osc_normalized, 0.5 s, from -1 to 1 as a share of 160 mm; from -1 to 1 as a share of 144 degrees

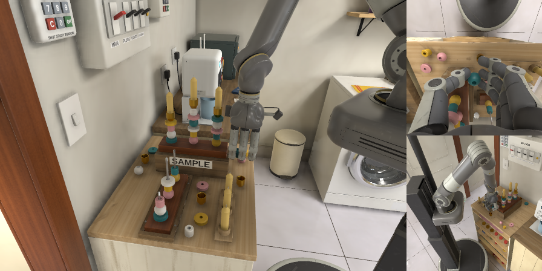R 387 167 124, 1 0 -100, -61 79 -1, 16, tips 0 -20 175, 30 16 177, 0 20 178, -30 20 178. Base. Camera -44 728 564, 65 -59 -48, -66 -75 2

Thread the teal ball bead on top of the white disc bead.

[0.122, 0.686, 0.358, 0.000, 0.000, -0.011, 0.98, 0.000, 0.000, 0.000, 0.000, 0.000, 0.000, 0.000, 0.000, 0.000, 0.000, 0.000, 0.000, 0.000, 0.000, 0.000]
